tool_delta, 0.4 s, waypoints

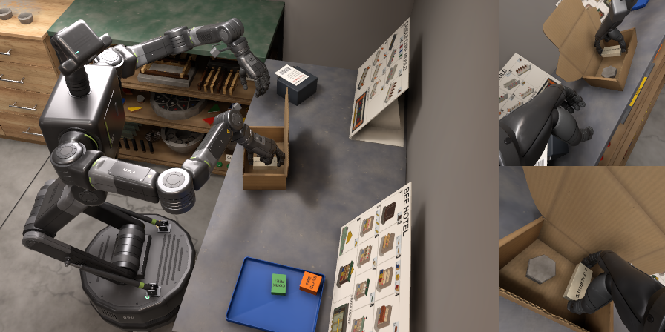R 30 1195 1076, 3 100 -1, 100 -4 -3, 76, tips 15 3 124, 23 96 127, 6 93 125, -10 42 56, -22 41 51. L -11 1115 1352, 0 100 0, -75 1 67, 44, tips 15 -17 124, 21 -76 126, 4 -77 125, -12 -77 122, -28 -79 109. Base. Camera 1250, -1 75 66, 100 2 0

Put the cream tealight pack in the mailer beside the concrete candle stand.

R499500536502501500486t500509501i500500500m500490500r499500501l501499501 L500500500500499500501t500500500i500500500m500500500r500500500l500500500 B500500500
